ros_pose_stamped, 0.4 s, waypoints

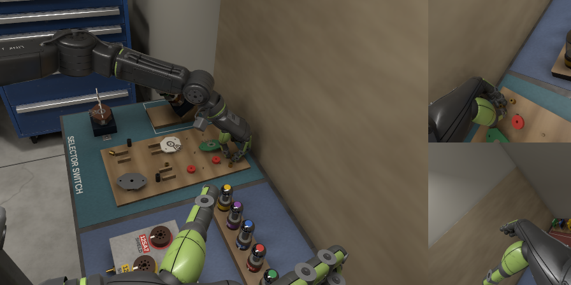R 448 -293 436, 82 55 -14, 57 -82 5, 96, tips 15 -12 123, 21 106 124, 4 106 125, -13 107 122, -28 104 102. L 667 146 23, 0 1 -100, -88 47 1, 3, tips 15 -37 124, 24 -54 125, 6 -57 125, -10 -40 64, -21 -40 58. Base. Camera 328 -418 684, 32 65 -69, 92 -37 9
right_pose: {position: {x: 0.4481, y: -0.2935, z: 0.4360}, orientation: {x: -0.714, y: -0.241, z: -0.634, w: 0.175}}
right_gripper: {position: 0.0960}
right_thumb: {thumb_x: 0.0149, thumb_y: -0.0120, thumb_z: 0.1231}
right_index: {index_x: 0.0211, index_y: 0.1056, index_z: 0.1242}
right_middle: {middle_x: 0.0039, middle_y: 0.1063, middle_z: 0.1253}
right_ring: {ring_x: -0.0126, ring_y: 0.1067, ring_z: 0.1216}
right_little: {little_x: -0.0282, little_y: 0.1043, little_z: 0.1022}
left_pose: {position: {x: 0.6674, y: 0.1461, z: 0.0226}, orientation: {x: -0.516, y: 0.856, z: 0.003, w: 0.001}}
left_gripper: {position: 0.0030}
left_thumb: {thumb_x: 0.0151, thumb_y: -0.0372, thumb_z: 0.1241}
left_index: {index_x: 0.0241, index_y: -0.0537, index_z: 0.1253}
left_middle: {middle_x: 0.0063, middle_y: -0.0568, middle_z: 0.1250}
left_ring: {ring_x: -0.0100, ring_y: -0.0405, ring_z: 0.0640}
left_little: {little_x: -0.0211, little_y: -0.0396, little_z: 0.0579}
base: {forward: 0.0000, left: 0.0000, turn_left: 0.000}

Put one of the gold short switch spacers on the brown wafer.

right_pose: {position: {x: 0.4485, y: -0.2936, z: 0.4359}, orientation: {x: -0.714, y: -0.241, z: -0.634, w: 0.174}}
left_pose: {position: {x: 0.6614, y: 0.1505, z: 0.0522}, orientation: {x: -0.520, y: 0.854, z: -0.003, w: 0.005}}
left_gripper: {position: 0.0000}
left_thumb: {thumb_x: 0.0160, thumb_y: -0.0480, thumb_z: 0.1207}
left_index: {index_x: 0.0228, index_y: -0.0486, index_z: 0.1237}
left_middle: {middle_x: 0.0063, middle_y: -0.0518, middle_z: 0.1220}
left_ring: {ring_x: -0.0100, ring_y: -0.0402, ring_z: 0.0593}
left_little: {little_x: -0.0210, little_y: -0.0397, little_z: 0.0543}
